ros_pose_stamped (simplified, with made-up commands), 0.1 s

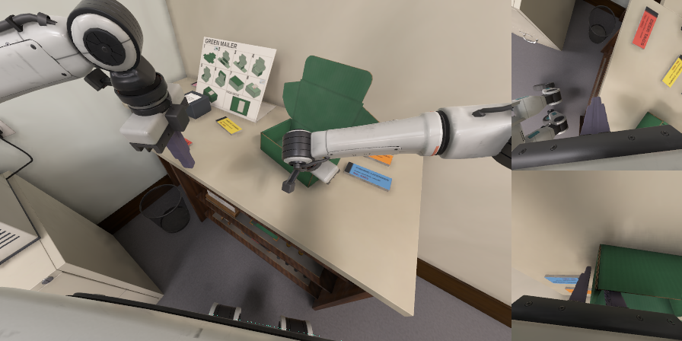R 552 -150 28, 49 -46 -74, 68 73 0, 28. L 417 221 150, 17 1 -99, 99 0 17, 0. Base. Camera 148 12 447, 66 10 -74, 15 -99 0
right_pose: {position: {x: 0.5518, y: -0.1505, z: 0.0279}, orientation: {x: 0.344, y: 0.868, z: -0.130, w: 0.333}}
right_gripper: {position: 0.0279}
left_pose: {position: {x: 0.4168, y: 0.2209, z: 0.1503}, orientation: {x: 0.703, y: 0.706, z: 0.062, w: 0.058}}
left_gripper: {position: 0.0000}
base: {forward: 0.0000, left: 0.0000, turn_left: 0.000}

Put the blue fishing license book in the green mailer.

right_pose: {position: {x: 0.5518, y: -0.1505, z: 0.0529}, orientation: {x: 0.344, y: 0.868, z: -0.130, w: 0.333}}
left_pose: {position: {x: 0.4168, y: 0.2209, z: 0.1501}, orientation: {x: 0.703, y: 0.706, z: 0.062, w: 0.058}}
